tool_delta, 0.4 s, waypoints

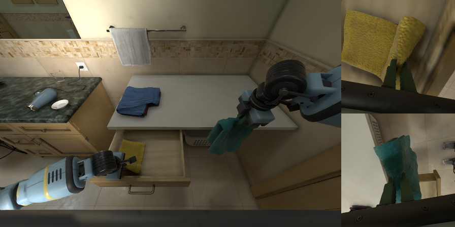R 267 341 287, 0 98 21, 1 21 -98, 10. L -247 629 219, -1 96 27, 1 27 -96, 9. Base. Head 0 46. Camera 1355, 0 72 70, 100 0 0

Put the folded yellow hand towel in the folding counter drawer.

R500500499500500500496 L500519524490500500496 B501500500 E498500
